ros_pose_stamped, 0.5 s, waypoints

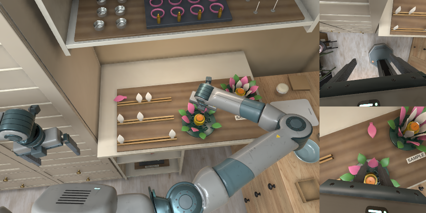R 513 -506 68, 24 -19 -95, -64 -77 -1, 39. L 343 139 322, 0 0 -100, 0 -100 0, 128. Base. Camera -17 -174 1120, 50 -10 -86, -26 -97 -4
right_pose: {position: {x: 0.5130, y: -0.5056, z: 0.0685}, orientation: {x: 0.930, y: -0.334, z: 0.147, w: 0.049}}
right_gripper: {position: 0.0387}
left_pose: {position: {x: 0.3435, y: 0.1389, z: 0.3222}, orientation: {x: -1.000, y: 0.000, z: 0.001, w: 0.001}}
left_gripper: {position: 0.1280}
base: {forward: 0.0000, left: 0.0000, turn_left: 0.000}

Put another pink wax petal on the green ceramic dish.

right_pose: {position: {x: 0.5108, y: -0.5042, z: 0.0756}, orientation: {x: 0.930, y: -0.334, z: 0.146, w: 0.049}}
right_gripper: {position: 0.0487}
left_pose: {position: {x: 0.3436, y: 0.1389, z: 0.3222}, orientation: {x: -1.000, y: 0.000, z: 0.001, w: 0.000}}
base: {forward: 0.0000, left: -0.0001, turn_left: 0.000}
